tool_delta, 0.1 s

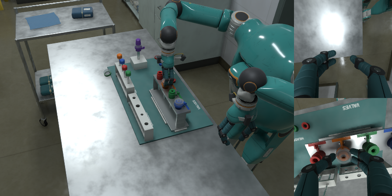R 89 791 1042, 0 100 0, 20 0 -98, 34, tips 0 -26 146, 12 25 147, -12 26 147. L 284 694 602, -1 100 -1, 99 1 14, 34, tips 0 26 145, 12 -25 147, -12 -25 146. Base. Camera 945, 0 65 76, 100 0 0

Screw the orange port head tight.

R500500500500500475504t500498500i500503500m500503500 L500500500500500500499i500500500m500500500 B500500500
